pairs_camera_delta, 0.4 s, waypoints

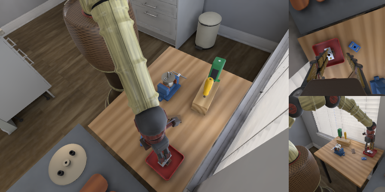R 51 211 653, 13 54 83, -55 -66 51, 68. Camera 737, -13 -54 -83

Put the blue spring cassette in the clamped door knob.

position x=-46 y=-42 z=+20 rotation rx=+3.6 ry=+15.2 rz=+23.3
